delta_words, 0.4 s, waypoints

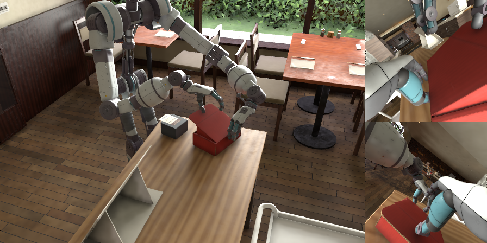R 151 923 1550, 39 90 -19, 81 -43 -39, 94, tips 21 -1 153, 30 113 155, 6 113 155. L 266 1043 1462, -19 96 -19, 55 27 79, 40, tips 21 -28 153, 30 -88 155, 5 -88 154. Base. Camera 1111, -1 54 84, 100 1 0

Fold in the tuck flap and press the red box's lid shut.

R down 3 near 1 tipright 1 close 2t500503501i500500500m500500500 L right 0 tipaway 0t500500500i500500500m500501500 B500500500
